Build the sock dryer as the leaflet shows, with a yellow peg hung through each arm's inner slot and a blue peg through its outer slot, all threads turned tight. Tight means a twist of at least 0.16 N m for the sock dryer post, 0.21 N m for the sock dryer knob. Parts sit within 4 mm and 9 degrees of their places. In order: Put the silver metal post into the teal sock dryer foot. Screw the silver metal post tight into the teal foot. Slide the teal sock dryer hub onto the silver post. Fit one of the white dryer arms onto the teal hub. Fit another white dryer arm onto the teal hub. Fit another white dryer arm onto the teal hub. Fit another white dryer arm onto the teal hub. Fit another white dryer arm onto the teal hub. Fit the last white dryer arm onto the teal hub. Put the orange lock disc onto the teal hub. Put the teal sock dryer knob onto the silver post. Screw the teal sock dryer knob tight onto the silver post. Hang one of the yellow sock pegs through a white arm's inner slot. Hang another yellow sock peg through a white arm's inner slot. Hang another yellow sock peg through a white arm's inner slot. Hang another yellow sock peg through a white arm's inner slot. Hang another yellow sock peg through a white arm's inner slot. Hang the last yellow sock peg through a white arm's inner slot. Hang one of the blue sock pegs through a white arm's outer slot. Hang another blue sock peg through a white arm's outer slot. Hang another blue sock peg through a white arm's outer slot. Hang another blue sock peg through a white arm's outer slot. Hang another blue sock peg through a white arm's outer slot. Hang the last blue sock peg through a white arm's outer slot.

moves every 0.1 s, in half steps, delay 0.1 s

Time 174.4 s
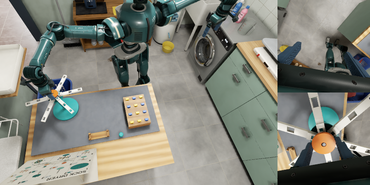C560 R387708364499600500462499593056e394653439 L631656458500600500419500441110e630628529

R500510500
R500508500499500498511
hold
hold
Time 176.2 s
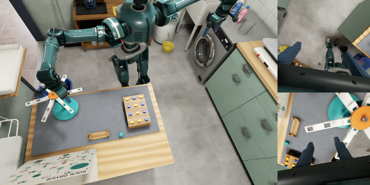C560 R415701352507600496420508559051e397656428 L631656458500600500419500441110e630628529

R604548453491442499500
R602558454492442501500
R600568455493444503500
R600574455495444504500
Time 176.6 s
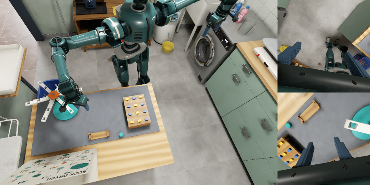C560 R439712342510599494402511517051e403660414 L631656458500600500419500441110e630628529

R600578455496442506500
R600580455497442508500
R599582456497442510500
R598580454499444509500
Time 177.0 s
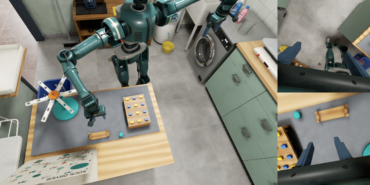C560 R461729332508600496404506472051e416668398 L631656458500600500419500441110e630628529

R597576457501444508500e603540435
R589570460501448508500
R580558463501454508500
R559548474500466506500
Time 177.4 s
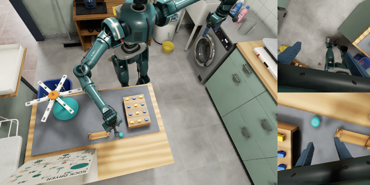C560 R483747323503600499424501435051e438678384 L631656458500600500419500441110e630628529

R536534481498478501500
R513518490
R503506497500498500500
hold
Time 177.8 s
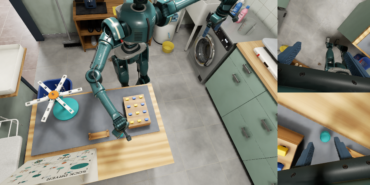C560 R492755319500600500438500421051e451682380 L631656458500600500419500441110e630628529

hold
R499512498
R497526497
R497538497
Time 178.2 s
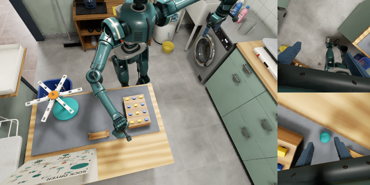C560 R492756319500600500438500421051e452683380 L631656458500600500419500441110e630628529

R497542497
R499536498
R497526499
R500514500
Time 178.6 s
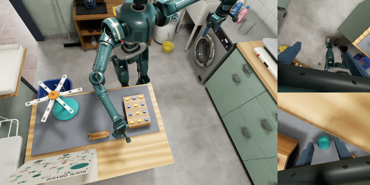C560 R491764318500600500438500421051e456686381 L631656458500600500419500441110e630628529

hold
R500502500
R500500500500502500460
R500500500500500500460
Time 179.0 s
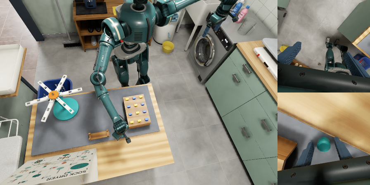C560 R491766318500600500438500421051e456687381 L631656458500600500419500441110e630628529

R500500500500500500460
R500500500500500500462
hold
hold
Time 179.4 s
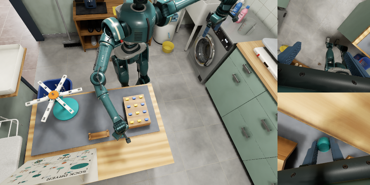C560 R491766318500600500438500422030e456687381 L631656458500600500419500441110e630628529

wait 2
R496480502
R489460505498496501500
R470444512500486500500
R448432521503476501500
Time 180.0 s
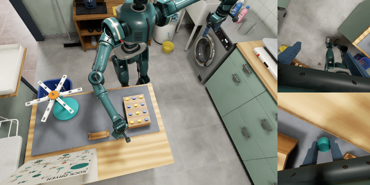C560 R490762319500600499439499421029e453685381 L631656458500600500419500441110e630628529

R426424530504466505500
R412420538507458506500
R404418541509454507500
R401416542509454507500
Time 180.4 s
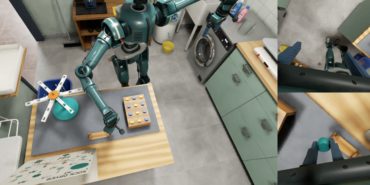C560 R475746325497600501460500408029e435677385 L631656458500600500419500441110e630628529

R399414543509454505500
R398414541508454503500
R400416541509454501500
R402420540508452499500
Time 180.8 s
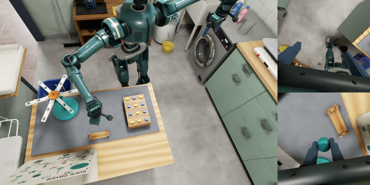C560 R453727334492600505494504400029e418668396 L631656458500600500419500441110e630628529

R400426541506452500500
R400432541504454498500
R402442540503454497500
R404452539502454495500
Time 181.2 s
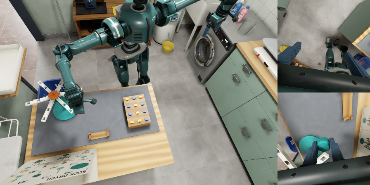C560 R431710342491599505530508405029e407663409 L631656458500600500419500441110e630628529

R404460539501454493500
R405470538501454491500e472496554
R405480538499454492500
R405488538497454493500
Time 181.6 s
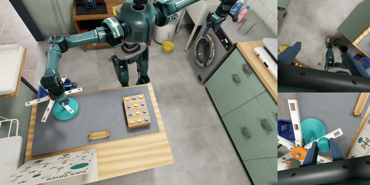C560 R409701351495600504562506421029e399660422 L631656458500600500419500441110e630628529

R413498535495456493500
R426508530495462493500
R444518521498472496500
R464524512500482500500
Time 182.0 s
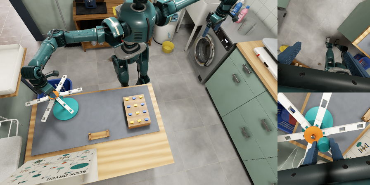C560 R390700359500600500584500445029e395659433 L631656458500600500419500441110e630628529

R483518507
R496506502498498501500
R500500500
hold
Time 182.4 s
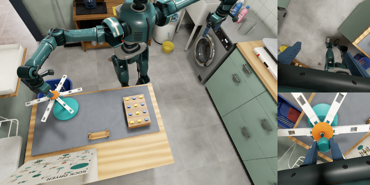C560 R385704360500600500588500452029e395659435 L631656458500600500419500441110e630628529

hold
R503500503e499506503
R506500509502500499500e499510507
R505502511e498506505
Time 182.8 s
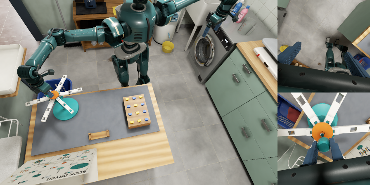C560 R385704361500600499588500452029e395660435 L631656458500600500419500441110e630628529

R505504511e497500510
R506502510
R506502509
R506502509502500499500
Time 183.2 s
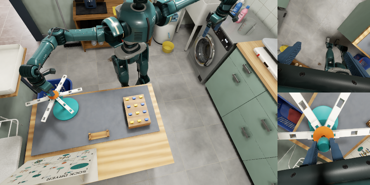C560 R386704363500600500588500452029e394660437 L631656458500600500419500441110e630627529

R505504507
R502508504
R501510502
R500510500
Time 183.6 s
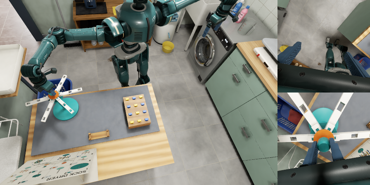C560 R387705364501600501588500452029e394660438 L631656458500600500419500441110e630627529

R500510500
R500512500
R500508500
hold
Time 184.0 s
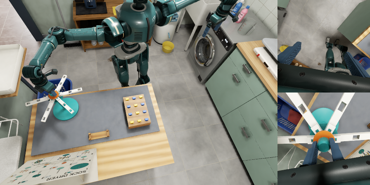C560 R387707364500600501588500452029e394660439 L631656458500600500419500441110e630627529

hold
R500504500500542500500
R500504500500586500500e499504498
R499504498502600499500
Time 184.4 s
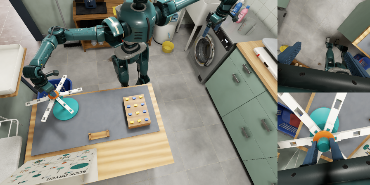C560 R387707364500600500575500434029e394660439 L631656458500600500419500441110e630627529

R499504498502600499500
R500504500502602499500
R499504498502602499500e500504500
R499504498502600499500
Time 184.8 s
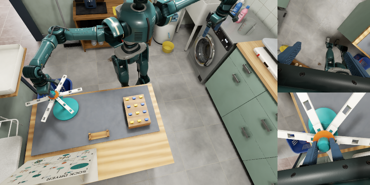C560 R387707364501600500508500400029e394659439 L631656458500600500419500441110e630628529

R499504498502600499500
R499504498502602499500e501498502
R499504498502602499500
R499504498502600499500e500504500
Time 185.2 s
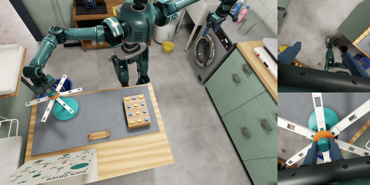C560 R387707364500600499437499422029e394660439 L631656458500600500419500441110e630628529

R499504498501600497500
R499504498501602497500
R497504499501602497500
R497504499501600497500e500500496
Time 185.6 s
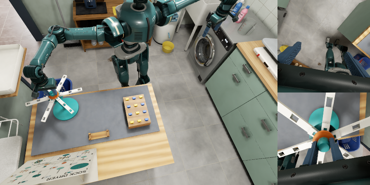C560 R387708364499600499401499488029e394659439 L631656458500600500419500441110e630627529

R500504500501600497500
R500504500501602497500e500502500
R500504500501602497500
R500504500501602497500
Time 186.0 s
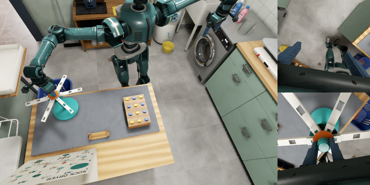C560 R387708364499600499420499560029e394659439 L631656458500600500419500441110e630628529

R498504501501600497500e500504500
R500504500501600497500
R500504500501602497500
R500504500499602498500e500498500
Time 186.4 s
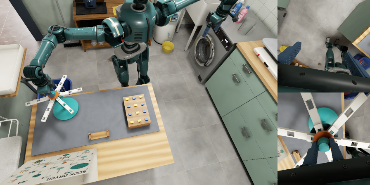C560 R387708364499600500484500599029e394658439 L631656458500600500419500441110e630628529

R500504500499602498500
R500504500501600497500e500502500
R500504500499600498500
R500504500499602498500
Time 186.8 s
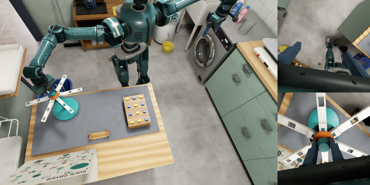C560 R387708364499600501557500582029e394658439 L631656458500600500419500441110e630628529

R500504500501594497500e500502500
R500504500502558499500
R500504500500522500500
hold
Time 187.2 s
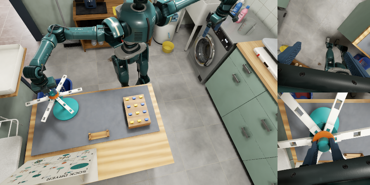C560 R387708364499600501591500541029e394657439 L631656458500600500419500441110e630628529

hold
R500500500
hold
hold
hold
R500500500500500500510
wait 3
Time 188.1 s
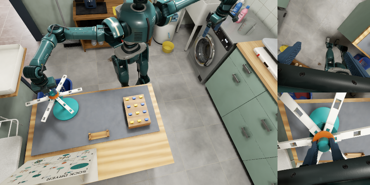C560 R387708364499600501592500540029e394657439 L631656458500600500419500441110e630628529

hold
hold
R500502500500498500500
R500502500500466500500
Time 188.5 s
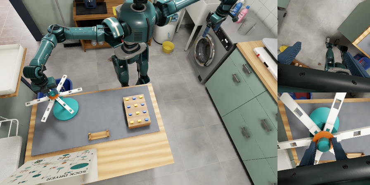C560 R387708364499600501592500540039e394657439 L631656458500600500419500441110e630628529

R500502500499426498500
R500502500499406498500e499508498
R500502500500402500500
R499500498498400501500
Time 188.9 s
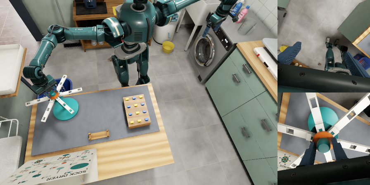C560 R387708365500600501556499583039e394658439 L631656458500600500419500441110e630628529

R499500498498400501500
R500500500498402501500e499506503
R500500500500402500500
R500500500500400500500
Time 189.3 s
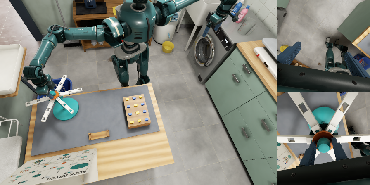C560 R387708364500600500484500599039e394658439 L631656458500600500419500441110e630627529

R500500500500400500500e500506500
R500500500498402501500
R500500500497402499500
R500500500499402498500e500504500
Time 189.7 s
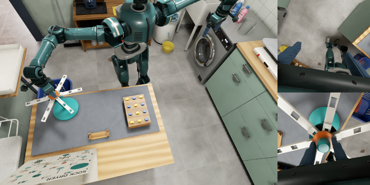C560 R387708364500600500420500560039e394659439 L631656458500600500419500441110e630628529

R500500500500402500500
R500500500500402500500
R500500500498402501500e499502498
R500500500498400501500
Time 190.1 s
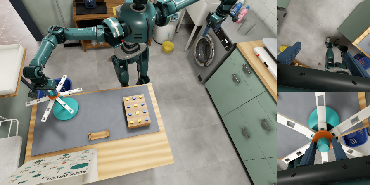C560 R387708364500600500401500489039e394659439 L631656458500600500419500441110e630628529

R500500500500400500500
R500500500500402500500e500506500
R502500499500402500500
R500500500500402500500
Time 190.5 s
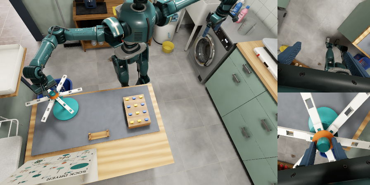C560 R387708364500600500436500423039e394660439 L631656458500600500419500441110e630628529

R500500500498402501500e499504498
R500500500497402499500
R500500500500400500500
R500500500500400500500e500500496
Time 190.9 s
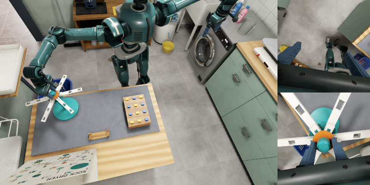C560 R387708364500600500507500400039e394660439 L631656458500600500419500441110e630628529

R500500500500404500460
R500500500500436500500
R500500500500476500500
hold
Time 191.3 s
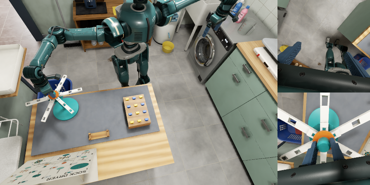C560 R387708364500600500560500420031e394660439 L631656458500600500419500441110e630628529

R500500500500502500500
R500500500500534500500e499508498
R500500500500574500500
R500500500500594500500
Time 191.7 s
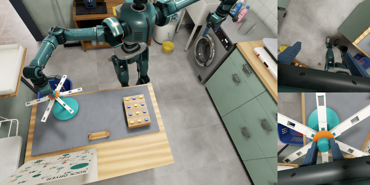C560 R387708364500600500544500410030e394660439 L631656458500600500419500441110e630627529

R500500500500600500500
R500500500502600499500e501500502
R500500500502598499500
R500500500502598499500e500504500
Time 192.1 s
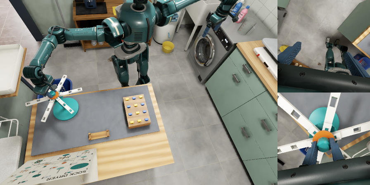C560 R387708364500600500470500404030e394660439 L631656458500600500419500441110e630628529

R500500500502600499500
R500500500502598499500
R500500500502598499500e500500496
R500500500502600499500
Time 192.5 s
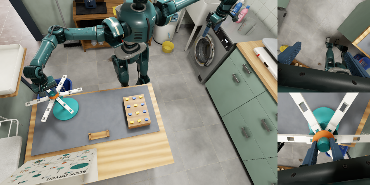C560 R387708364500600499413499451030e394659440 L631656458500600500419500441110e630628529

R500500500502600499500
R500500500501598497500e500498496
R499500498501598497500
R499500498501600497500e500502496
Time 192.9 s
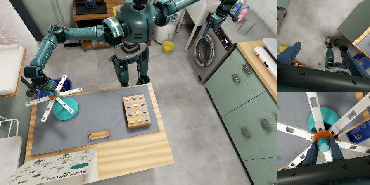C560 R387708364499600500403499524030e394659440 L631656458500600500419500441110e630628529

R499500498501600497500
R499500498501598497500
R499500498501598497500e500502496
R499500498499600498500
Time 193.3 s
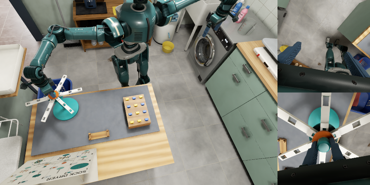C560 R387708364499600500446499584030e394658439 L631656458500600500419500441110e630628529

R499500498499600498500
R499500498499598498500e500498500
R499500498500598500500
R499500498500600500500e500502500
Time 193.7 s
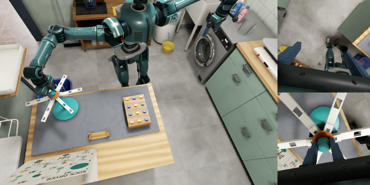C560 R387708364500600500519500598030e394658439 L631656458500600500419500441110e630628529

R500500500499600498500
R500500500500598500500
R500500500502596499500e500500496
R500500500501564497500
